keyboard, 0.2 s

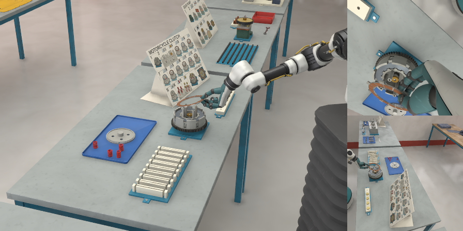R 138 891 1840, -91 28 30, 25 96 -12, 0, tips 15 40 124, 23 54 125, 6 53 125, -10 43 56, -22 42 50. Base. Camera 1054, 0 47 88, 100 -1 0

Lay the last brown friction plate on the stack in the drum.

> f4 w1 i1 q1
